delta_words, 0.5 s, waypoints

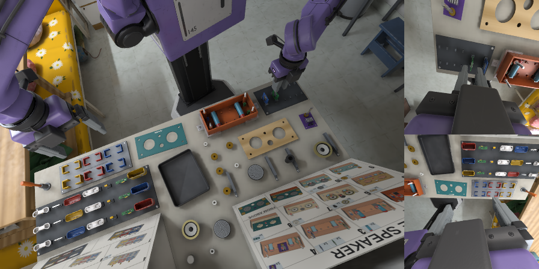R -328 399 155, 0 100 0, -84 0 -54, 94. L 203 600 403, 0 100 0, -93 0 -35, 20. Base. Camera 685, -10 93 36, 99 11 0

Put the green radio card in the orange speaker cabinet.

R right 0 L left 1 down 42 away 1 B500500500
